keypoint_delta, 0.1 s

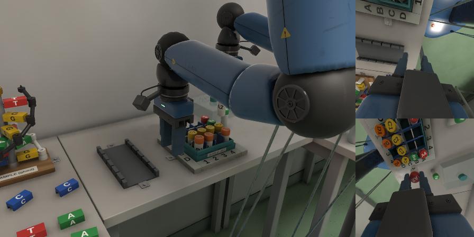R 146 289 809, 0 100 0, -42 0 91, 25. L -4 338 578, 0 100 0, 55 0 -84, 38. Base. Camera 452, 1 42 91, 100 -3 0

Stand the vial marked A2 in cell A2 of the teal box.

R443502491491500523509500477 L500500500500500500500500500 B500500500
